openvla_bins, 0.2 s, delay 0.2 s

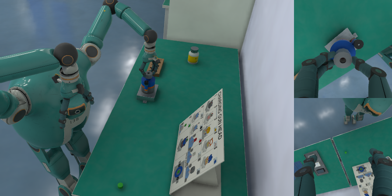R -252 49 978, -3 77 64, 47 -55 69, 126, tips 0 -75 146, 12 74 147, -12 74 147. L 9 -144 1591, -4 77 64, -80 35 -48, 36, tips 0 28 145, 12 -25 147, -12 -25 147. Base. Camera 1067, 3 -77 -64

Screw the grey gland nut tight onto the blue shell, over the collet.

128 128 128 128 128 128 255 128 128 128 128 128 128 128 128 128 128 128 128 124 189 180 41 128 128 128 128 128 128 128 128 128 128 128 128
